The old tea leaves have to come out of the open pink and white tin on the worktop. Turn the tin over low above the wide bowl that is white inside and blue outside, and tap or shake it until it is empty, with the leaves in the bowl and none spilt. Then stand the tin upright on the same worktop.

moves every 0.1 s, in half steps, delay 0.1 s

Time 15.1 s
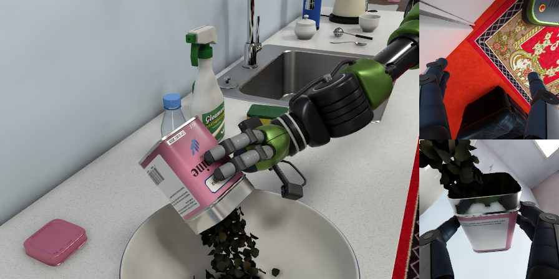C529 R495571355428492431554431452068t500456645i512541646m488541646e606537441 L569608288500600500596500529126t500575645i512426647m488426647e619523329

R529498483536498556500
R528498484534500552500
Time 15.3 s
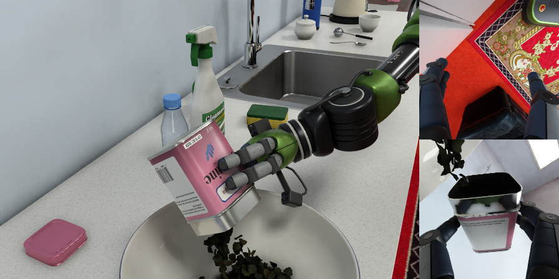C529 R497571354430488429564445446068t500456645i512541646m488541646e606536439 L569608288500600500596500529126t500575645i512426647m488426647e619523329

R522492486530500545500
R515456490519500533500
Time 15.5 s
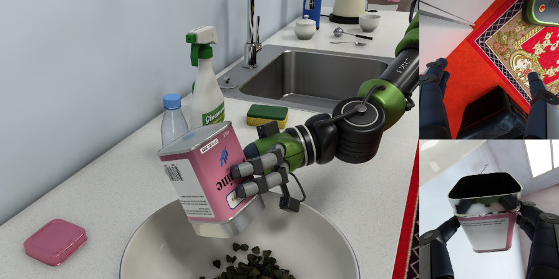C529 R499571352432485428571460442068t500456645i512541646m488541646e605535437 L569608288500600500596500529126t500575645i512426647m488426647e619523329

R509416495
R504442500
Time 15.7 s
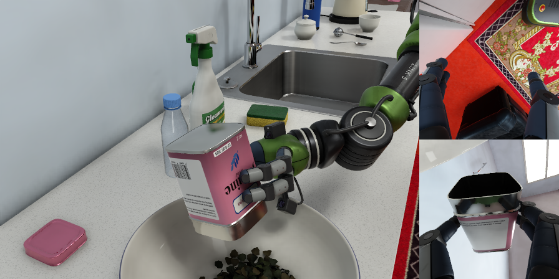C529 R500569351434483427574472439068t500456645i512541646m488541646e605535436 L569608288500600500596500529126t500575645i512426647m488426647e619523329

R504508503
R502568504
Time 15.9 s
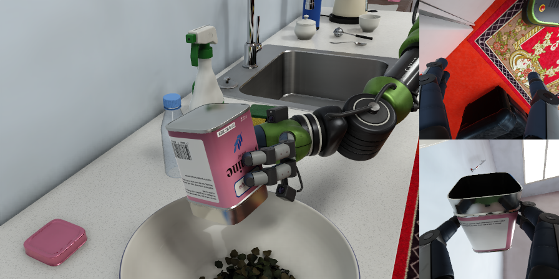C529 R501562351434482427575476439068t500456645i512541646m488541646e607537438 L569608288500600500596500529126t500575645i512426647m488426647e619523329

R501570502500498500500
R501536502
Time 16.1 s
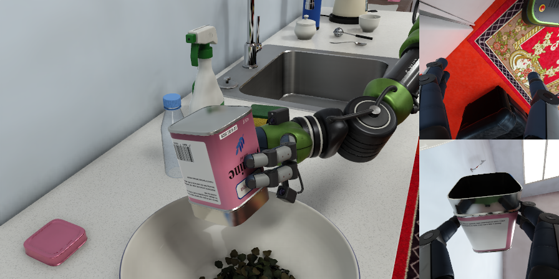C529 R501566351434482427575476439068t500456645i512541646m488541646e606535436 L569608288500600500596500529126t500575645i512426647m488426647e619523329

R501474502
R502420504
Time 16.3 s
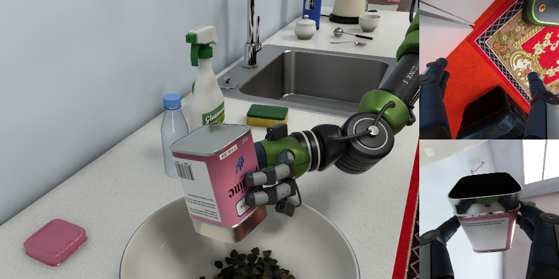C529 R501571351435482426576476439068t500456645i512541646m488541646e603533434 L569608288500600500596500529126t500575645i512426647m488426647e619523329

R505428504
R505494504
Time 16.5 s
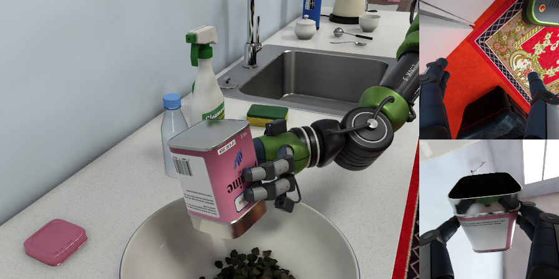C529 R500566351435482426575476439068t500456645i512541646m488541646e606535437 L568608288500600500596500529126t500575645i512426647m488426647e619523329

R504562503
R500576500
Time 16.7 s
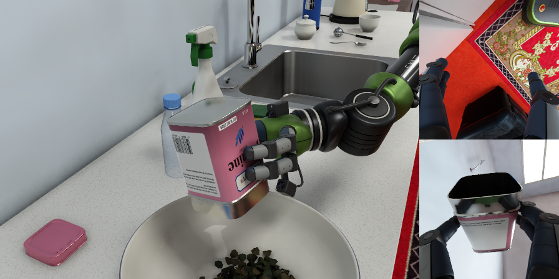C529 R501562351435482426576476439068t500456645i512541646m488541646e608537439 L569608288500600500596500529126t500575645i512426647m488426647e619523329

R500546500
R500486500
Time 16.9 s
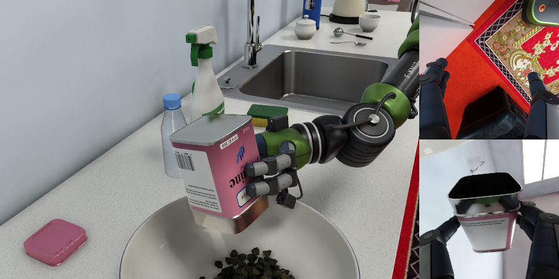C529 R501569351435482426576476439068t500456645i512541646m488541646e604534435 L569608288500600500596500529126t500575645i512426647m488426647e619523329

R502430504
R505420504
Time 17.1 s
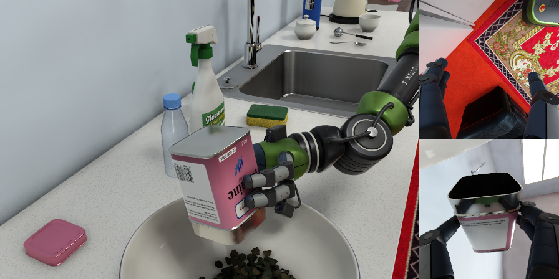C529 R501570351435482426576476439068t500456645i512541646m488541646e604533435 L568608288500600500596500529126t500575645i512426647m488426647e619523329

R505480504
R502550504499500498500
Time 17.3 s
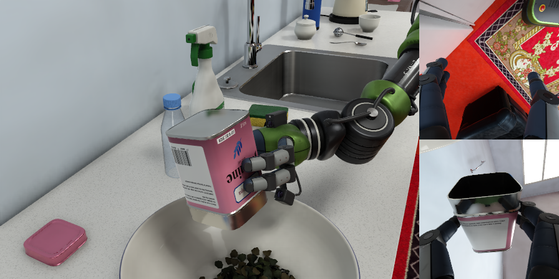C529 R501563351435482426576476439068t500456645i512541646m488541646e607537438 L568608288500600500596500529126t500575645i512426647m488426647e619523329

R494568505491500487500
R487548509481500472500
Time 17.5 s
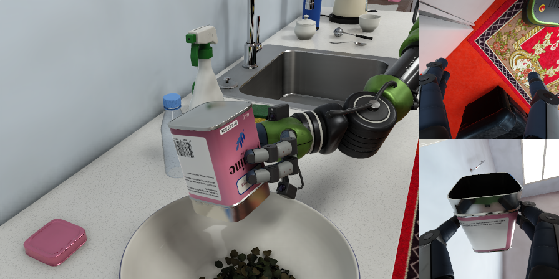C529 R501565351435482426576476439068t500456645i512541646m488541646e606536438 L569608288500600500596500529126t500575645i512426647m488426647e619523329

R479520515467500454500
R475506522459500442500
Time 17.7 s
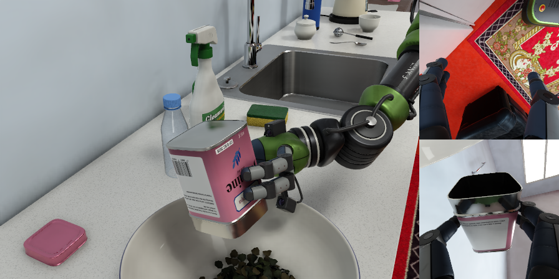C529 R500570351434483427574469440068t500456645i512541646m488541646e604534436 L569608288500600500596500529126t500575645i512426647m488426647e619523329

R473500525456500437500
R471496526455500435500
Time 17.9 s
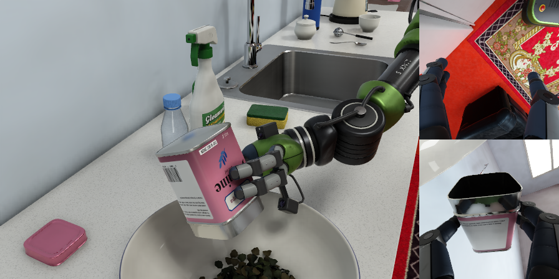C529 R498571353431486429568453444068t500456645i512541646m488541646e605536438 L568608288500600500596500529126t500575645i512426647m488426647e619523329

R470496525455498435500
R466496522453498434500
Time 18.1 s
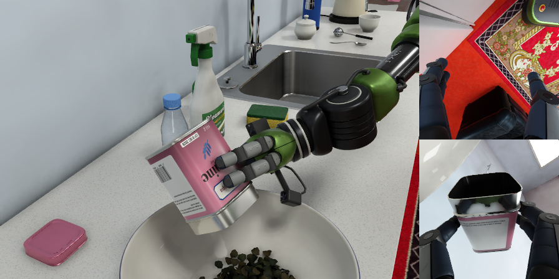C529 R495571355429490431557435450068t500456645i512541646m488541646e606537440 L569608288500600500596500529126t500575645i512426647m488426647e619523329

R468498521453498434500
R468498521451498431500
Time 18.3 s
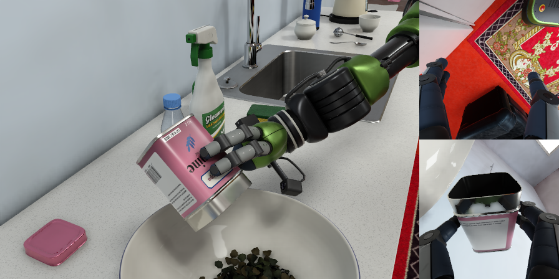C529 R492571357427494432545420459068t500456645i512541646m488541646e605537442 L569608288500600500596500529126t500575645i512426647m488426647e619523329

R475496522449498427500
R489490526445498425500
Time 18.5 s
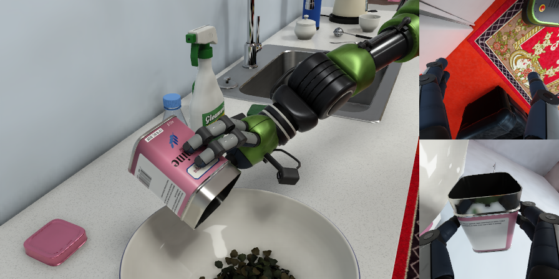C529 R489571359426499432529409470068t500456645i512541646m488541646e603536443 L569608288500600500596500529126t500575645i512426647m488426647e619523329

R510484533445498425500
R542474546446498426500
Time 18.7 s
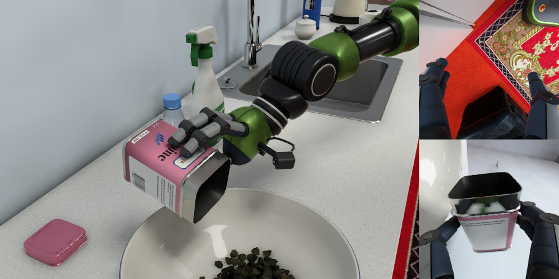C529 R487571361427504432509402484068t500456645i512541646m488541646e601536444 L569608288500600500596500529126t500575645i512426647m488426647e619523329

R571468560449498427500
R595466570449498427500
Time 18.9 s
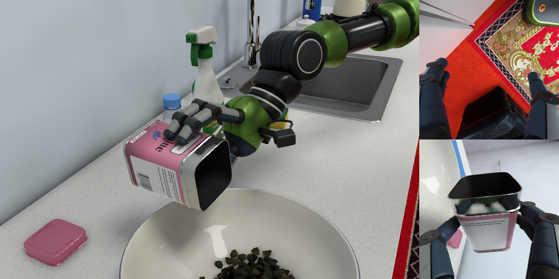C529 R489569364428509431489401498068t500456645i512541646m488541646e601537447 L569608288500600500596500529126t500575645i512426647m488426647e619523329

R607470576450496429500
R607480577450498429500
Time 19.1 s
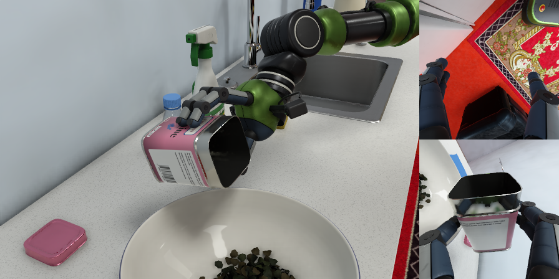C529 R496567369430514430469406512068t500456645i512541646m488541646e605540453 L569608288500600500596500529126t500575645i512426647m488426647e619523329

R601492574451498431500
R587502563456498437500
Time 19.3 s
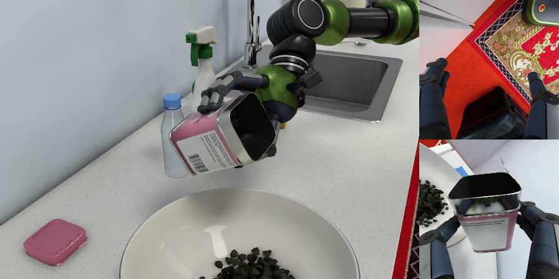C529 R504565375434517427452416524068t500456645i512541646m488541646e611543458 L569608288500600500596500529126t500575645i512426647m488426647e619523329

R567506551464498449500
R543508532476498467500
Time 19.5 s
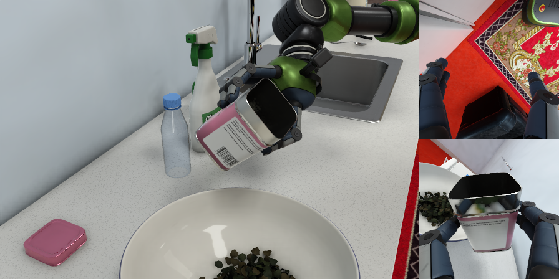C529 R512564380437520425437430534068t500456645i512541646m488541646e616545462 L569608288500600500596500529126t500575645i512426647m488426647e619523329

hold
hold
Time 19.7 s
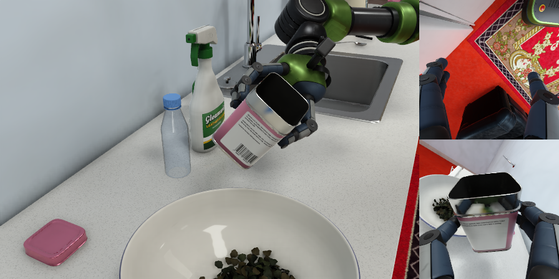C529 R516565383440521423430440539068t500456645i512541646m488541646e618546464 L569608288500600500596500529126t500575645i512426647m488426647e619523329

hold
hold
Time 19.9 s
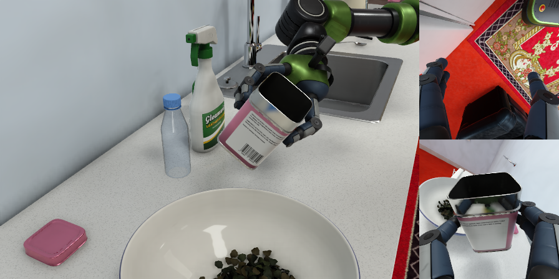C529 R517565384441521422428443540068t500456645i512541646m488541646e619546464 L569608288500600500596500529126t500575645i512426647m488426647e619523329

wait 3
R502502504
hold
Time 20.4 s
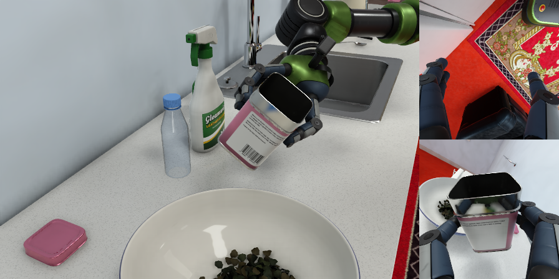C529 R517565384441521422428443540068t500456645i512541646m488541646e619546464 L569608288500600500596500529126t500575645i512426647m488426647e619523329

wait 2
R518508513492502488500
R534518527484502477500
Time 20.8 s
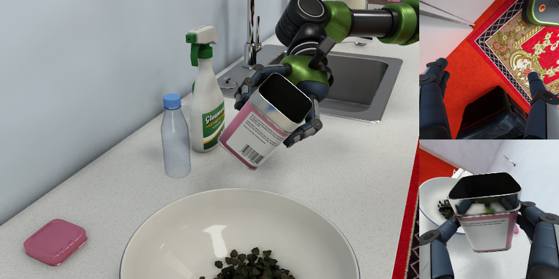C529 R517565384441521422428443540068t500456645i512541646m488541646e619547464 L569608288500600500596500529126t500575645i512426647m488426647e619523329

R555534541474502462500
R567548551466502452500
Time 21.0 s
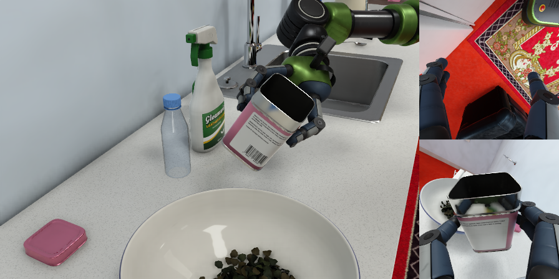C529 R519566385441521422426448542068t500456645i512541646m488541646e621547465 L569608288500600500596500529126t500575645i512426647m488426647e619523329

R572568553464502447500
R570584554464502447500
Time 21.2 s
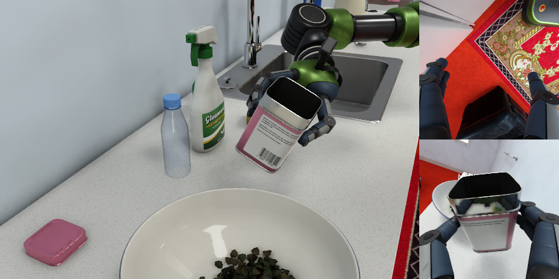C529 R524570389443521420420461546068t500456645i512541646m488541646e624548467 L569608288500600500596500529126t500575645i512426647m488426647e619523329

R563600548467502454500
R555612541472502463500
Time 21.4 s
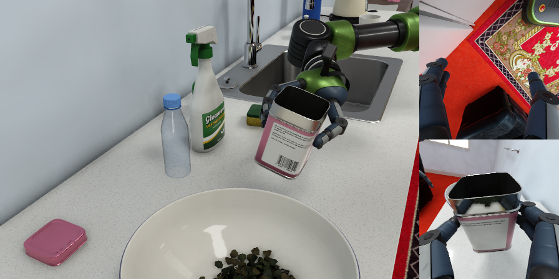C529 R530576393446522419416478550068t500456645i512541646m488541646e628548469 L569608288500600500596500529126t500575645i512426647m488426647e619523329

R543610532483502475500
R530598523491502487500
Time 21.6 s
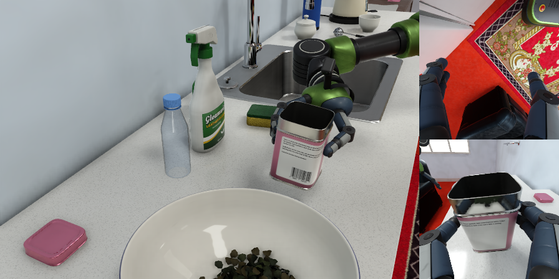C529 R534584396448521417414492551068t500456645i512541646m488541646e629549470 L569608288500600500596500529126t500575645i512426647m488426647e619523329

R518578513
R511562508
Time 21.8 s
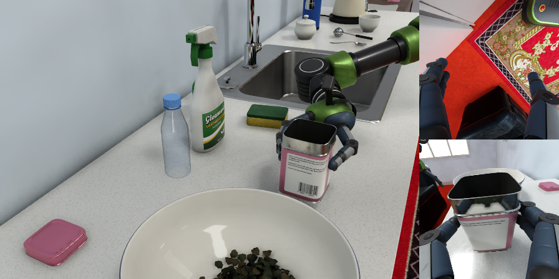C529 R537592399449520417415499552068t500456645i512541646m488541646e629549470 L569608288500600500596500529126t500575645i512426647m488426647e619523329

R507544505
R504530503
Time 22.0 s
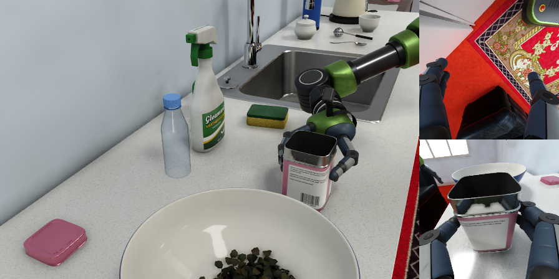C529 R538598399449520416415500552068t500456645i512541646m488541646e627548469 L569608288500600500596500529126t500575645i512426647m488426647e619523329

R501518502500500500500
hold
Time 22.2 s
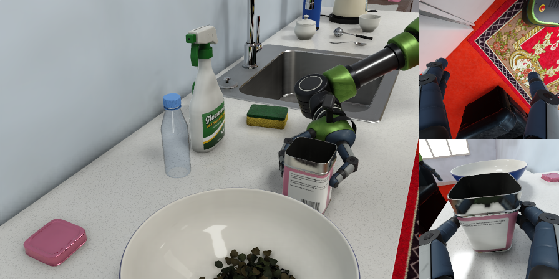C529 R538601399449520416415500552068t500456645i512541646m488541646e626548469 L569608288500600500596500529126t500575645i512426647m488426647e619523329

hold
hold
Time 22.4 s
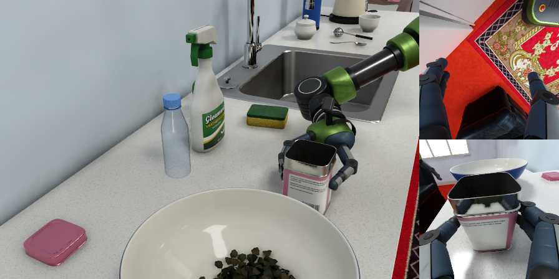C529 R538602399449520416415500552068t500456645i512541646m488541646e625548469 L569608288500600500596500529126t500575645i512426647m488426647e619523329

hold
R504502503t500509500i500493500m500492500
R505502504t500501500i500500501m500500501
R505502506t500499500i500502500m500502500
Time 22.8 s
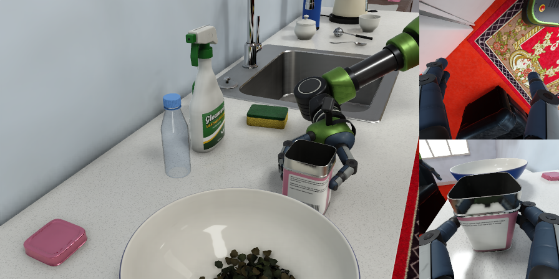C529 R538602399449520416415500552069t500456645i512541647m488541647e625548469 L569608288500600500596500529126t500575645i512426647m488426647e619523329

R506500508t500497500i500503500m500503500
R509492513t500496500i500503500m500503500
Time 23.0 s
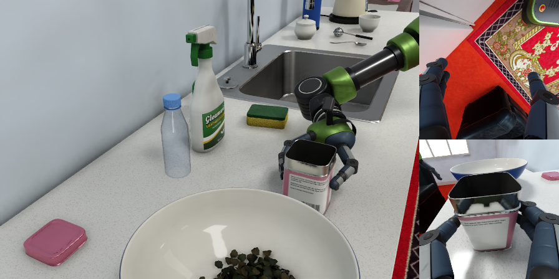C529 R539602400449520416415500552072t500454645i512543647m488543647e626548469 L569608288500600500596500529126t500575645i512426647m488426647e619523329

R514478522t500492500i500508500m500508500
R523458540t500485500i500515500m500515500
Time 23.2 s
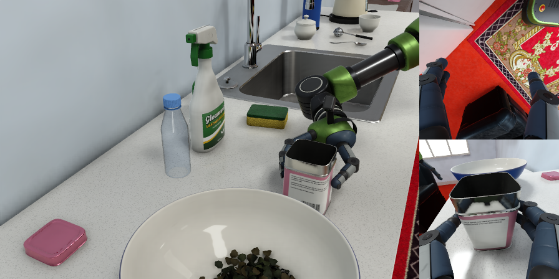C529 R539601401449520417415500552076t500452645i512545647m488545647e626548469 L569608288500600500596500529126t500575645i512426647m488426647e619523329

R535442559t500486500i500516499m500516499
R543428575
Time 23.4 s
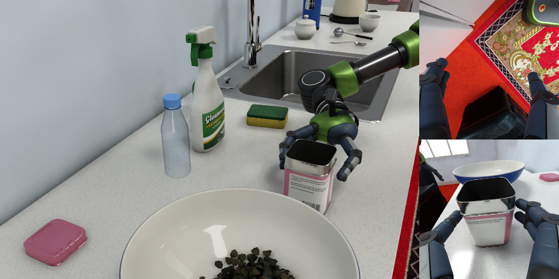C529 R541598404449521417415500552093t500444645i512553647m488553647e630549470 L569608288500600500596500529126t500575645i512426647m488426647e619523329

R549422583
R548424581m500502500
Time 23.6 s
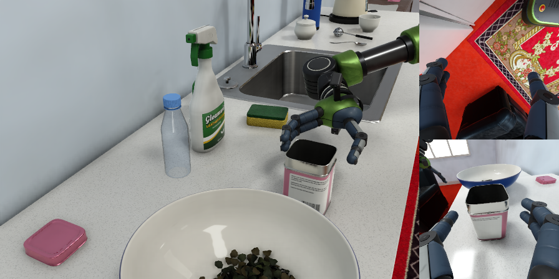C529 R544592410449521417415500552106t500438645i512560646m488560646e636549472 L569608288500600500596500529126t500575645i512426647m488426647e619523329

R544432572i500501500
R530454550
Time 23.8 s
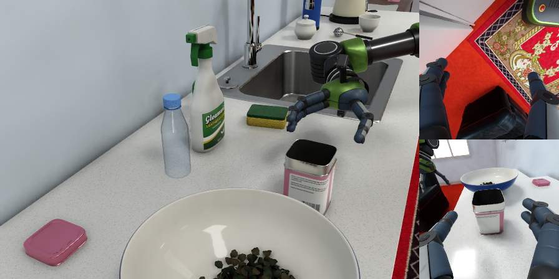C529 R548585416449521417415500552107t500437645i512561646m488562646e643549472 L569608288500600500596500529126t500575645i512426647m488426647e619523329

hold
hold
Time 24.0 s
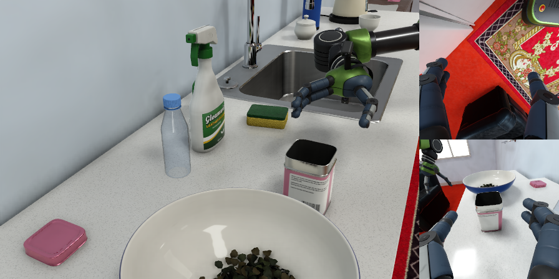C529 R551581420449521417415500552108t500437645i512562646m488562646e647549472 L569608288500600500596500529126t500575645i512426647m488426647e619523329

R502498504
hold
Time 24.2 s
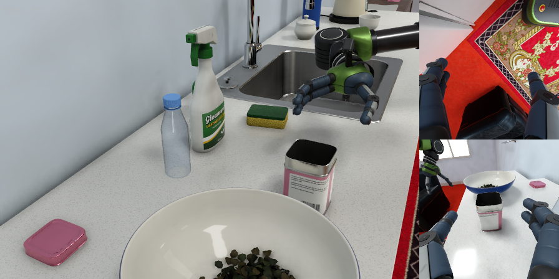C529 R551581421449521417415500552108t500437645i512562646m488562646e648549471 L569608288500600500596500529126t500575645i512426647m488426647e618523329

hold
hold
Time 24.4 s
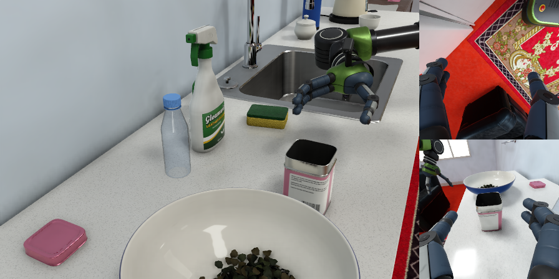C529 R551581421449521416415500552108t500437645i512562646m488562646e648549471 L569608288500600500596500529126t500575645i512426647m488426647e618523329

hold
hold
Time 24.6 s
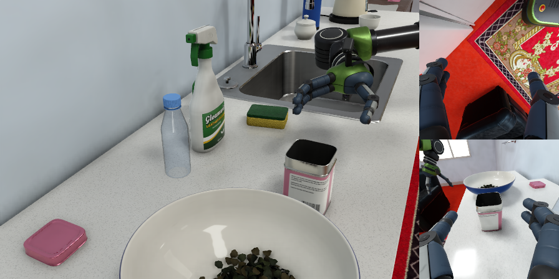C529 R551581421449520416415500552108t500437645i512562646m488562646e648549471 L569608288500600500596500529126t500575645i512426647m488426647e619523329

hold
hold
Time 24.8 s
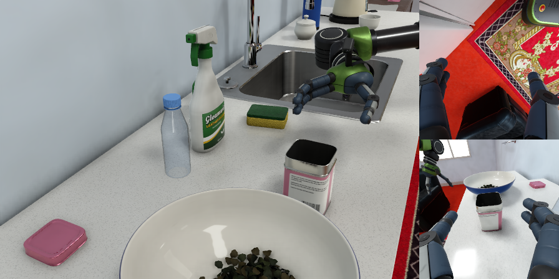C529 R551581421449520416415500552108t500437645i512562646m488562646e648549471 L569608288500600500596500529126t500575645i512426647m488426647e619523329

done
